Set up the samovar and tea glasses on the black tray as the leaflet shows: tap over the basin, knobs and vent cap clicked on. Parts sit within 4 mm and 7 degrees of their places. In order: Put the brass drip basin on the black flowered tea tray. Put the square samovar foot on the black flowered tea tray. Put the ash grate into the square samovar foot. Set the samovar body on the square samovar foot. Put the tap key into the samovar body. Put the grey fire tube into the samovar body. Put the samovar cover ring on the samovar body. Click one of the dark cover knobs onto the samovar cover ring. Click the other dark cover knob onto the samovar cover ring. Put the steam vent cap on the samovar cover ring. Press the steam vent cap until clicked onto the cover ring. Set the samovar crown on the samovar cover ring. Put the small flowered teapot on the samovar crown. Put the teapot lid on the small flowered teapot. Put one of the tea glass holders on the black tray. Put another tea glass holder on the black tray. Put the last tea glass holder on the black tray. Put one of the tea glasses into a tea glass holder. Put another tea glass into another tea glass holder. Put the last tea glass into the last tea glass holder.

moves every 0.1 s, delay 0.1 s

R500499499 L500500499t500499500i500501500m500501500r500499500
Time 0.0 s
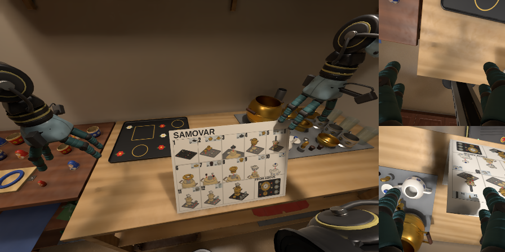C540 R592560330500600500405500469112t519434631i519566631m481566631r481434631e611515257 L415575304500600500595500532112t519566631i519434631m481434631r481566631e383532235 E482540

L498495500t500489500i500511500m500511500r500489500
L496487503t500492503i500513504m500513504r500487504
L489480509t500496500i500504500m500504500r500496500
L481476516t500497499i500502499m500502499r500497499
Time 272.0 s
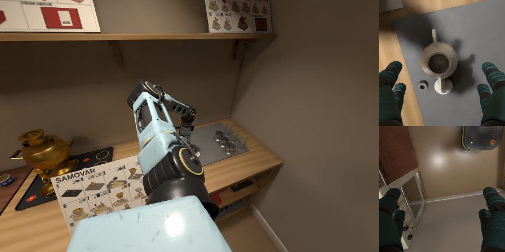C536 R595561124500600500479500598112t519434631i519566631m481566631r481434631e520516113 L491639397485599498482500598112t518564631i519436631m481436632r481564631e465541345 E578536

L499526498
L499517499
L499508499
L499502499
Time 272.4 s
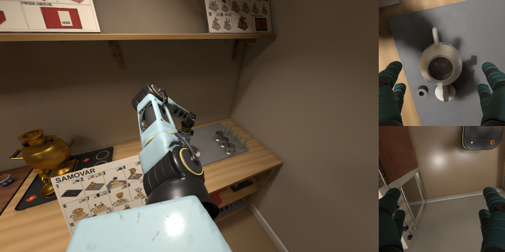C536 R595561124500600500479500598112t519434631i519566631m481566631r481434631e520516112 L490647396485599497482500598112t518564631i519436631m481436632r481564631e468545347 E578536

hold
hold
hold
L500508499
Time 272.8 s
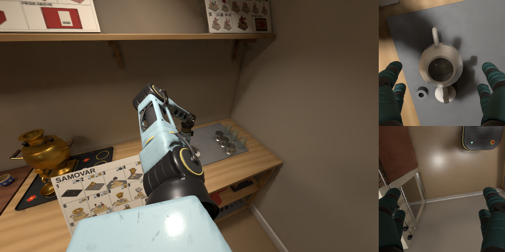C536 R595561124500600500479500598112t519434631i519566631m481566631r481434631e520516113 L490648396485599497482500598112t518564631i519436631m481436632r481564631e468545347 E578536

L500518498
L500526498
L500530498
L500531499
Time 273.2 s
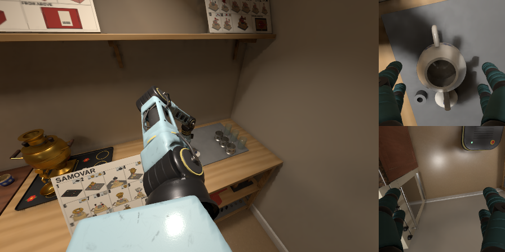C536 R595561124500600500479500598112t519434631i519566631m481566631r481434631e520516113 L490653396485599497482500598112t518564631i519436631m481436632r481564631e470547348 E578536

L499531499
L499528500
L499523500
L499514499
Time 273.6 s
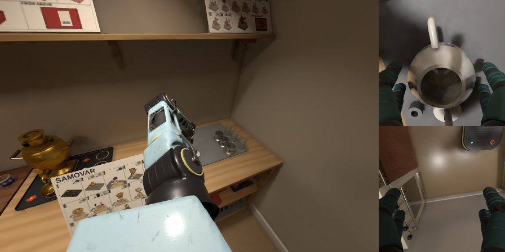C536 R595561124500600500479500598112t519434631i519566631m481566631r481434631e520516113 L490665396485599497482500598112t518564631i519436631m481436632r481564631e475554350 E578536

hold
hold
L499500499t500494500i500505500m500505500r500495500
Lt500488500i500511500m500511500r500489500
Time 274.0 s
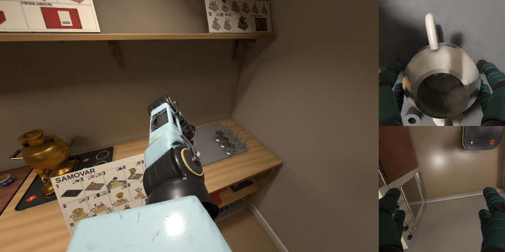C536 R595561124500600500479500598112t519434631i519566631m481566631r481434631e520516113 L490667396485599497482500598111t518564631i519436631m481436632r481564631e477556351 E578536

Lt500488500i500511500r500489500
Lt500488500i500510499m500510499r500490499
Lt500495500i500509499m500510499r500491499
Lt500496501i500505501m500505501r500495501
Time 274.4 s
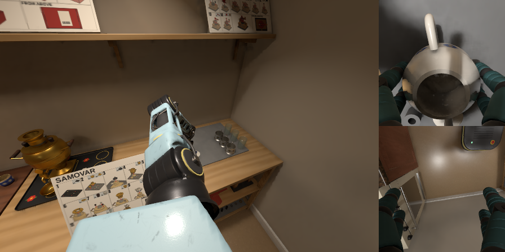C536 R595561124500600500479500598112t519434631i519566631m481566631r481434631e520516113 L490667396485599497482500598089t518552631i519447631m481446632r481553632e477556351 E578536

Lt500487501i500519502m500519502r500483502
Lt500477500i500533500m500532500r500469500
L500498500t500476499i500536498m500535499r500466498
L500491500i500535498r500467498
L500483500
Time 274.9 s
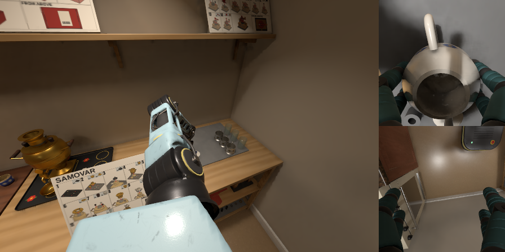C536 R595561124500600500479500598112t519434631i519566631m481566631r481434631e520516113 L490667396485599497482500598085t519550631i519449632m481448632r481549632e477556351 E578536

L499476499m500535499
L499474499
L499480498
hold
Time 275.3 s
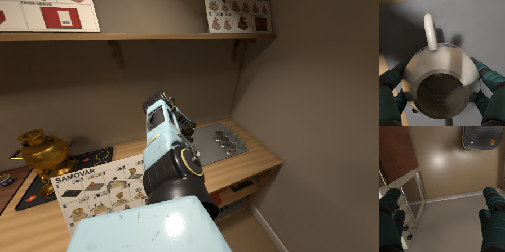C536 R595561124500600500479500598112t519434631i519566631m481566631r481434631e520516112 L490660396485599498482500598085t519550631i519449632m481448632r481549632e474552350 E578536

hold
hold
hold
B498500501
B491501503
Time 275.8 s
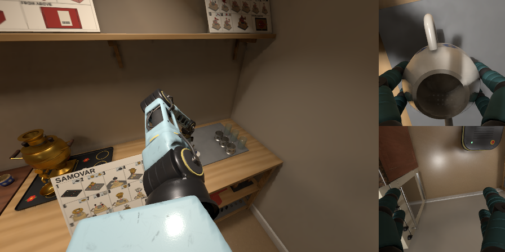C536 R595561124500600500479500598112t519434631i519566631m481566631r481434631e520516112 L490659396485599497482500598085t519550631i519449632m481448632r481549632e472550349 E578536

B481502505
B471504508
B461505510
B453505512
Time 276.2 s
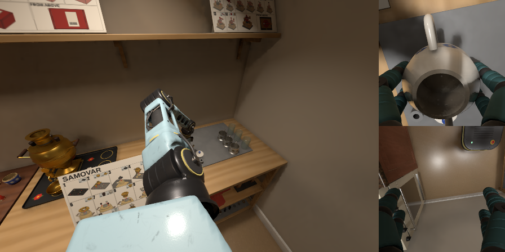C536 R594561124500600500479500598112t519434631i519566631m481566631r481434631e517516112 L489658396485599497482500598085t519550631i519449632m481448632r481549632e470550349 E578536

B447505515
B442506517
L501498499 B438507517
B435507517
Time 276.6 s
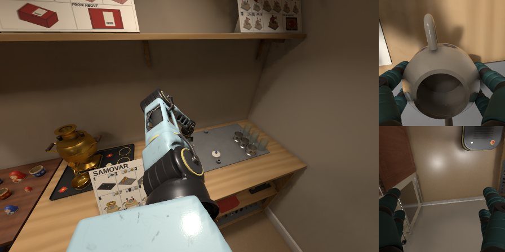C536 R594561124500600500479500598112t519434631i519566631m481566631r481434631e519516112 L490659396485599497482500598085t519550631i519449632m481448632r481549632e472550349 E578536

B434507518
B434507518
B437507518
B441506517
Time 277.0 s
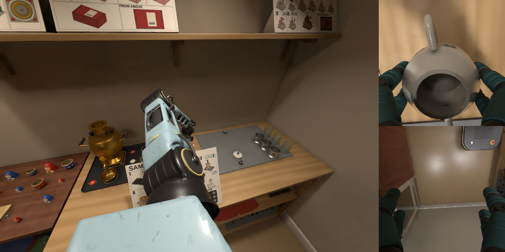C536 R595561124500600500479500598112t519434631i519566631m481566631r481434631e520516112 L490659396485599497482500598085t519550631i519449632m481448632r481549632e473550349 E578536

B447505515
B453505512
B461505510
B470503508
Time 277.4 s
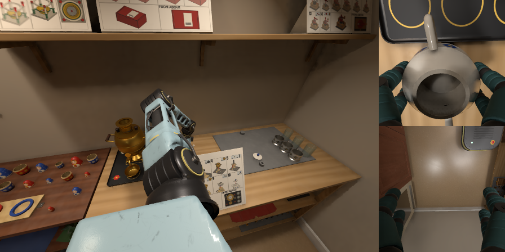C536 R595561124500600500479500598112t519434631i519566631m481566631r481434631e521516112 L491659396486599497482500598085t519550631i519449632m481448632r481549632e474550349 E578536

B480502506
B490501503
hold
hold
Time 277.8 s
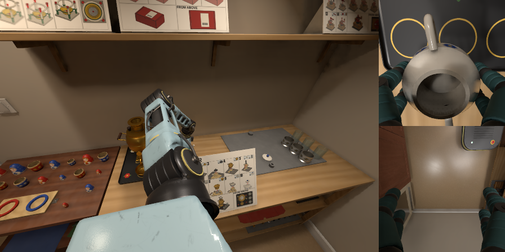C536 R595561124500600500479500598112t519434631i519566631m481566631r481434631e522516113 L491659396486599497482500598085t519550631i519449632m481448632r481549632e474550349 E578536

hold
hold
hold
L497487499
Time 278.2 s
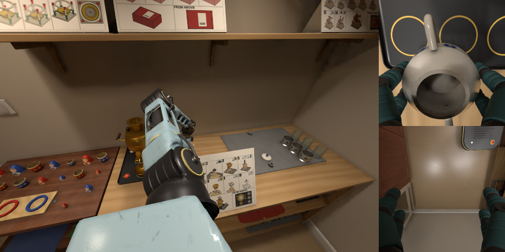C536 R595561124500600500479500598112t519434631i519566631m481566631r481434631e519516112 L490659396485599497482500598085t519550631i519449632m481448632r481549632e472550349 E578536

L496475499
L491460500
L484451501500501500500
L476444503
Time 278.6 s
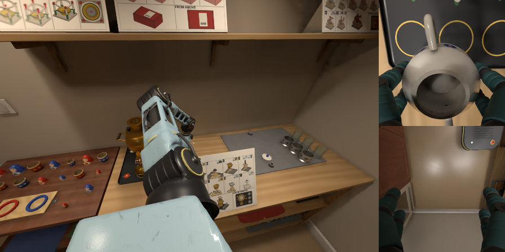C536 R595561124500600500479500598112t519434631i519566631m481566631r481434631e520516112 L489652396485599498482500598085t519550631i519449632m481448632r481549632e469546348 E578536

L471442504
L467442505499501500500i501536498m501535498r501469498e476474479
L465443505499502500500e476478478
L463443505
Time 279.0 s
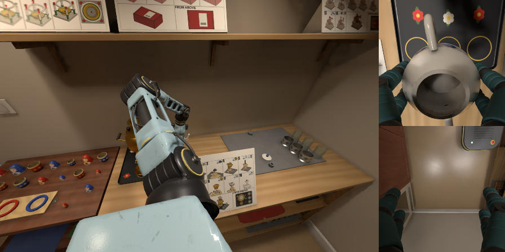C536 R595561124500600500479500598112t519434631i519566631m481566631r481434631e520516113 L481633397485599498484499599085t519550631i519449632m481448632r481549632e462535341 E578536

L462444505500502500500
L461444505
L461445505500502500500
L460446505499502500500
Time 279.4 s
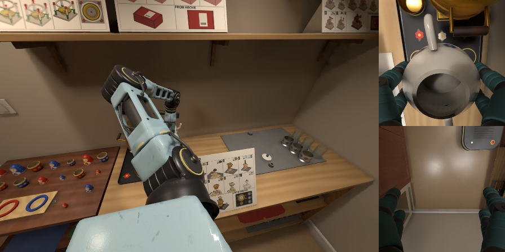C536 R595561124500600500479500598112t519434631i519566631m481566631r481434631e520516112 L468614399485599498486500599085t519550631i519449632m481448632r481549632e455529334 E578536

L460447505500503500500
L456451505500504500500
L452457505500505500500
L445468504500505500500
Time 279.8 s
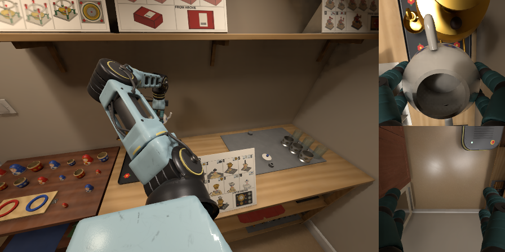C536 R595561124500600500479500598112t519434631i519566631m481566631r481434631e520516113 L454596401486599499490500599085t519550631i519449632m481448632r481549632e451524328 E578536

L441479502500505501500
L439489500500504501500e490514500
L441496499500504501500
L451503499500503501500
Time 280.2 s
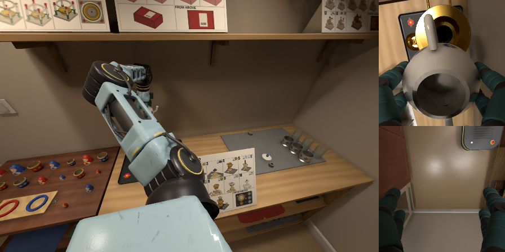C536 R595561124500600500479500598112t519434631i519566631m481566631r481434631e520516113 L435588403486599499496500600085t519550631i519449632m481448632r481549632e449526327 E578536

L464507499500502501500
L479506499
hold
hold
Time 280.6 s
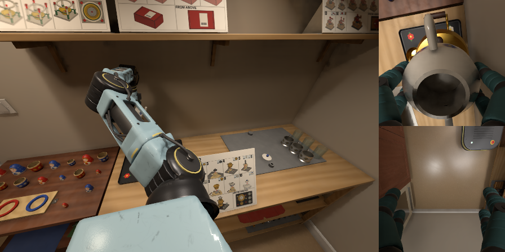C536 R595561124500600500479500598112t519434631i519566631m481566631r481434631e520516112 L421590402486599499498501600085t519550631i519449632m481448632r481549632e447532329 E578536

hold
hold
hold
Lt500477500i501536498m501535498r501469498
L501499499i501536498m501535498r501469498
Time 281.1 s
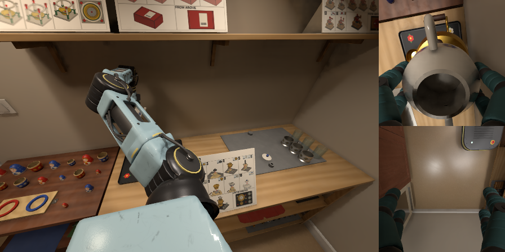C536 R595561124500600500479500598112t519434631i519566631m481566631r481434631e520516113 L420590402485599499498500600085t519550631i519449632m481448632r481549632e447532329 E578536

Li501536498m501535498r501469498
Li501536498m501535498r501469498
L501498499i501536498m501535498r501469498
Li501536498m501535498r501469498
Li501536498m501535498r501469498
Li501536498m501535498r501469498
L501499499i501536498m501535498r501469498
L502502499i501536498m501535498r501469498
L503505499i502536498m502535498r502469498
L503507499500501501500i502536498m502535498r502469498
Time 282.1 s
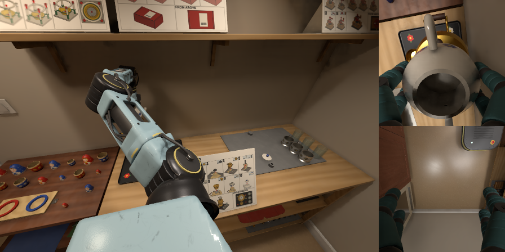C536 R595561124500600500479500598112t519434631i519566631m481566631r481434631e520516113 L421591403485599499498500600085t519550631i519449632m481448632r481549632e447532329 E578536

L502509499i502536497m502535498r502469498
L501509499i502536497m502535498r502469498
L501508499i502536498m502535498r502469498
L501505499i502536498m502535498r502469498
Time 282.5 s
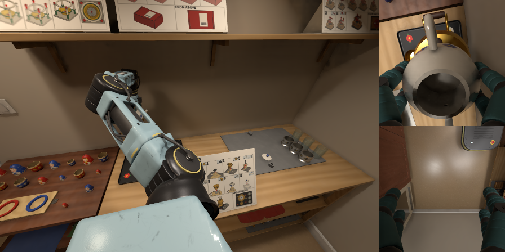C536 R595561124500600500479500598112t519434631i519566631m481566631r481434631e520516112 L421594403484599499499500600085t519550631i519449632m481448632r481549632e447533329 E578536

Li502536498m502535498r502469498
Li502536497m502535498r502469498
Li502536497m502534498r502469498
Lt499476500i502536498m502534498r502469498
Li502536498m502534498r502469498
L500501499t499488501i501518501m501518501r501484501
Lt501500500i500500499m500501500r500501500
Lt500502500i500498500m500498500r500502500
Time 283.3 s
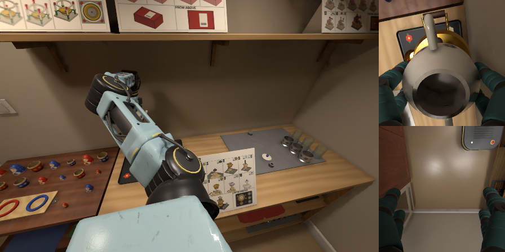C536 R595561124500600500479500598112t519434631i519566631m481566631r481434631e520516113 L421595403484599500499500600085t518550631i519449632m481448632r481550632e446533329 E578536

Lt500504500i500496500m500496500r500504500
Lt500511500i500489500m500489500r500510500
Lt500514500i500488500m500488500r500514500
Lt500509500i500492500m500493500r500509500
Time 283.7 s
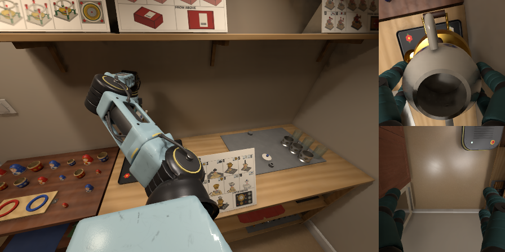C536 R595561124500600500479500598112t519434631i519566631m481566631r481434631e520516113 L421595403485599500499500600096t519556631i519444632m481443632r481555632e446533329 E578536

Lt500502500m500498499r500504499
L501493499
L501483499
L504471498
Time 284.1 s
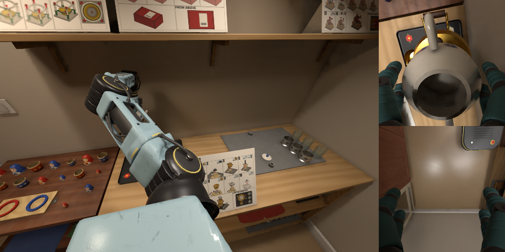C536 R595561124500600500479500598112t519434631i519566631m481566631r481434631e520516113 L421595403485599499499500600112t519564631i519436632m481437632r481564632e446533329 E578536

L509462496500500499500
L522461493500499498500
L537469488500499496500
L551481484500500495500
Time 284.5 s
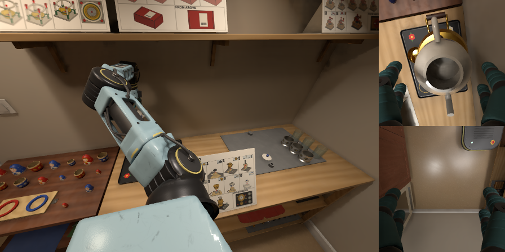C536 R595561124500600500479500598112t519434631i519566631m481566631r481434631e520516113 L424584402485599500499500600112t519564631i519436632m481437631r481564631e448528327 E578536

L558493482500500494500
L562503482500500493500t500488500i500511500m500512500r500488500
L563509483499500492500e495494488
L563514486499500492500t500489500i500510499m500511500r500489500e495500493
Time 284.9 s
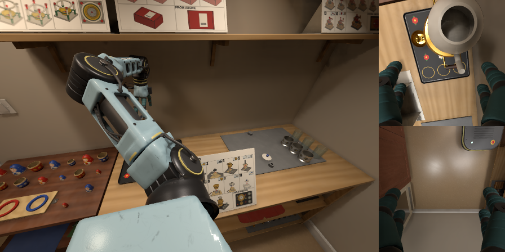C536 R595561124500600500479500598112t519434631i519566631m481566631r481434631e520516113 L440579397490599500499500600111t519563631i519436632m481437631r481564631e447520320 E578536

L563518488499499492500t500490500i500509499m500511500r500490500
L562521491500499492500t500489500i500510500m500511500r500489500
L562523493500499492500t500489500i500511500m500511500r500489500
L561526496500500491500t500489500i500511500m500511500r500489500
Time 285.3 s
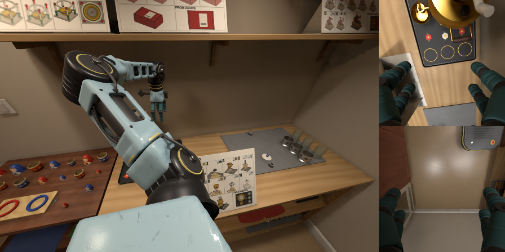C536 R595561124500600500479500598112t519434631i519566631m481566631r481434631e520516113 L461584393497600500498500600083t519548632i519449631m481451631r481550631e446520319 E578536

L560528498500500491500t500489500i500511500m500511500r500489500
L559530499500500491500t500489500i500511500m500511500r500489500
L559530498500500491500t500488500i500511500m500512500r500488500
L559530497500500491500t500493500i500512500m500512500r500488500e510515521
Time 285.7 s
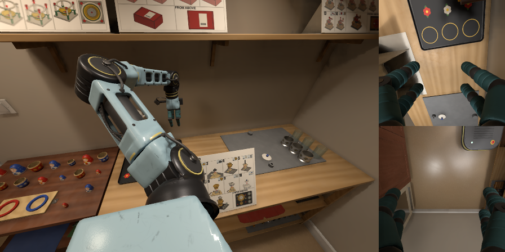C536 R595561124500600500479500598112t519434631i519566631m481566631r481434631e520516113 L482593392506600500498500600057t519535632i519461632m481464632r481537632e449522324 E578536

L559530496500500491500t500494500i500511500m500506500r500494500e511517522
L559530495500499492500t500496499i500506499m500506499r500494499
L559531494501499492500t500498499m500503499r500497499
L557532493501499492500t500495498i500506498m500509498r500491498
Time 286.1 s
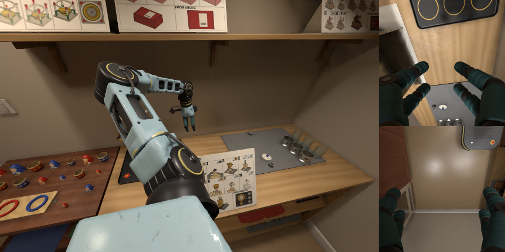C536 R595561124500600500479500598112t519434631i519566631m481566631r481434631e520516113 L504604391516599500498501600034t519524631i519475632m481475631r481526632e453527332 E578536

L555535492501500491500t499500500i500501500m500501500r500499500
L551539492500500492500t500497500i500506499m500505499r500495499
L544546493500500493500t500501501i500500501m500497501r500502501
L534549494501499495500
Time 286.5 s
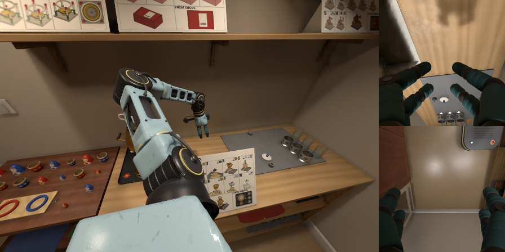C536 R595561124500600500479500598112t519434631i519566631m481566631r481434631e520516113 L523616389525597500498500600028t518522631i519478630m481479630r481521631e460532340 E578536

L522549496501499496500m500497501
L511538497
L504523498
hold
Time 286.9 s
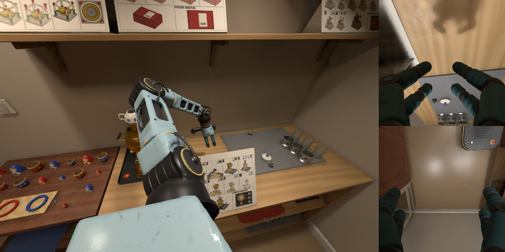C536 R595561124500600500479500598112t519434631i519566631m481566631r481434631e520516112 L533632387529596500497501600028t519522631i519478631m481478631r481522631e466540345 E578536

hold
hold
hold
hold
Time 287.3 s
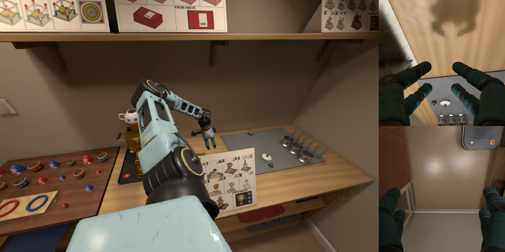C536 R595561124500600500479500598112t519434631i519566631m481566631r481434631e520516113 L533635387530595501497500600028t519522631i519478631m481477631r481522631e467540346 E578536

hold
L499499500
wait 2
L499500500 B503500500
B510500500
L500500500 B520500500
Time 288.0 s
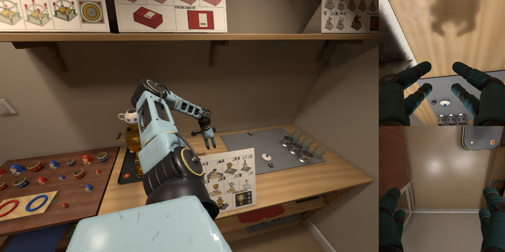C536 R595561124500600500479500598112t519434631i519566631m481566631r481434631e520516113 L533635388530595501497500600028t519522631i519478631m481477631r481522631e468541346 E578536

B530500499
B539501499
B546501499
B552500499
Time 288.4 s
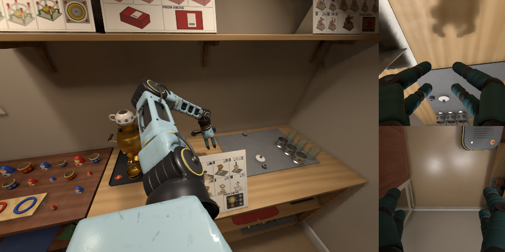C536 R595561124500600500479500598112t519434631i519566631m481566631r481434631e518516112 L533634388530595501497500600028t519522631i519478631m481477631r481522631e466541346 E578536

B556500498
B558501498
B558501499
B556500499
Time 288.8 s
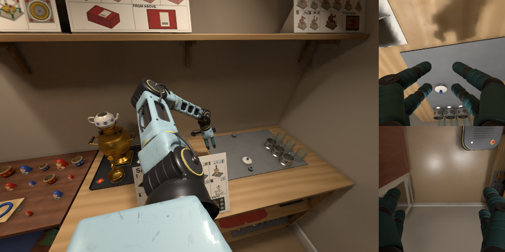C536 R595561124500600500479500598112t519434631i519566631m481566631r481434631e517516112 L533635388530595501497500600028t519522631i519478631m481477631r481522631e464540345 E578536

B552500499
B546500499
B538500499
B529501499
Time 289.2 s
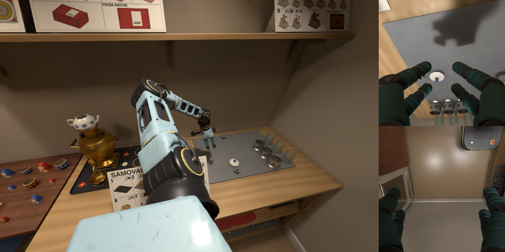C536 R594561124500600500479500598112t519434631i519566631m481566631r481434631e516516112 L532635387529596501497500600028t519522631i519478631m481477631r481522631e464540345 E578536

B519501499
B509500500
hold
hold
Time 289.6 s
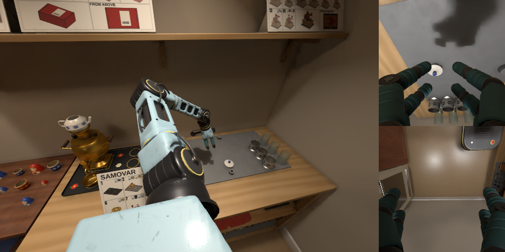C536 R594561123500600500479500598112t519434631i519566631m481566631r481434631e518516112 L532635387529596501497500600028t519522631i519478631m481477631r481522631e465540345 E578536

hold
hold
hold
hold
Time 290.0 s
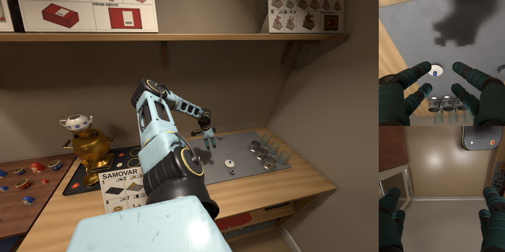C536 R595561124500600500479500598112t519434631i519566631m481566631r481434631e520516113 L533635388530595501497500600028t519522631i519478631m481477631r481522631e467541346 E578536

hold
hold
hold
hold
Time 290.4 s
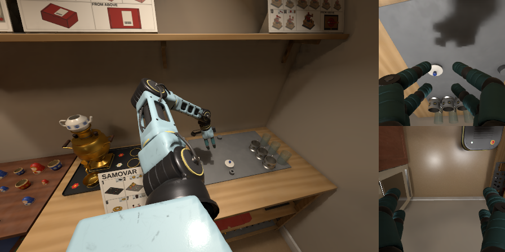C536 R595561124500600500479500598112t519434631i519566631m481566631r481434631e520516113 L533635388530596501497500600028t519522631i519478631m481477631r481522631e467540346 E578536

hold
L507498499500500499500
L515497497500500498500
L527502495500500497500
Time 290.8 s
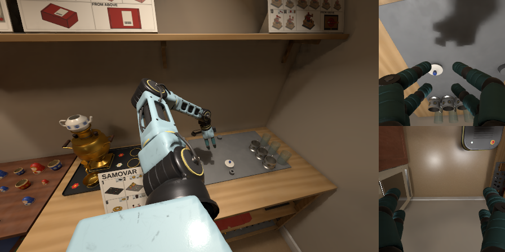C536 R595561124500600500479500598112t519434631i519566631m481566631r481434631e520516113 L534634388530595501497500600028t519522631i519478631m481477631r481522631e467541346 E578536

L538510494500500496500
L546519493500500495500
L550524493501500494500
L551527492501499494500
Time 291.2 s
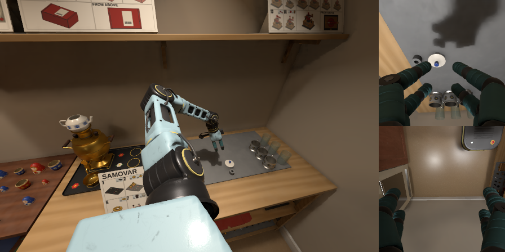C536 R595561124500600500479500598112t519434631i519566631m481566631r481434631e520516113 L545637386533594501497501600028t519522631i519478631m481477631r481522631e473546349 E578536

L549529492501499494500
L546529493501499494500
L541529494501500494500
L531527495
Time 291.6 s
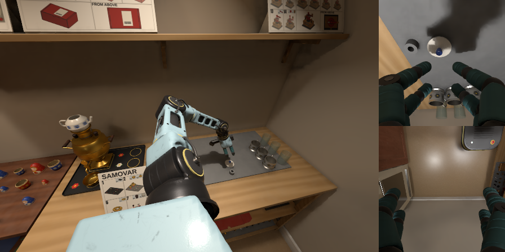C536 R595561124500600500479500598112t519434631i519566631m481566631r481434631e520516113 L564648384540592501497501600028t519522631i519478631m481477631r481523631e483557352 E578536

L520524496501500497500
L510516498
hold
L500502500
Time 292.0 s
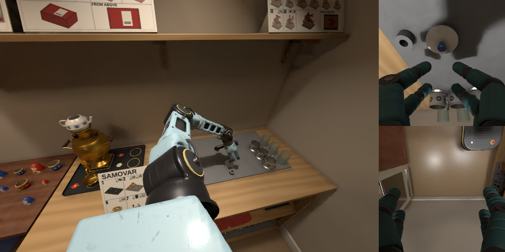C536 R594561124500600500479500598112t519434631i519566631m481566631r481434631e519516113 L571656383543590501497500600028t519522631i519478631m481477631r481523631e489565352 E578536

hold
hold
hold
L499510499500499500500
L498520499
